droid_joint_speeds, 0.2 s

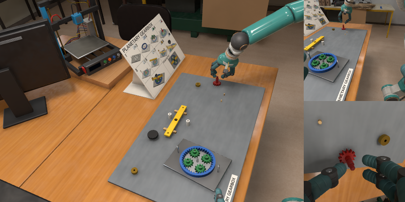R joints 80 123 -67 119 81 -58 36, 441 -541 830, 30 -29 -91, 95 -4 32, 22, tips 0 -20 146, 12 19 146, -12 19 147. L joints 41 45 25 125 -58 89 -129, 374 170 958, -4 -96 -26, -100 5 -5, 126, tips 0 75 145, 12 -74 147, -12 -74 147. Torso joints 337. Base. Camera 474 504 1575, 22 -73 -65, -97 -20 -12

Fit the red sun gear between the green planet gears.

[-0.08, 0.05, -0.12, -0.19, 0.07, 0.23, -0.23, 0.83, 0.000, 0.000, 0.000, 0.000, 0.000, 0.000, 0.000, 0.000, 0.000, 0.00, 0.00, 0.00, 0.00, 0.00, 0.00, 0.00, 0.00, 0.000, 0.000, 0.000, 0.000, 0.000, 0.000, 0.000, 0.000, 0.000, 0.000, 0.000, 0.000, 0.00]
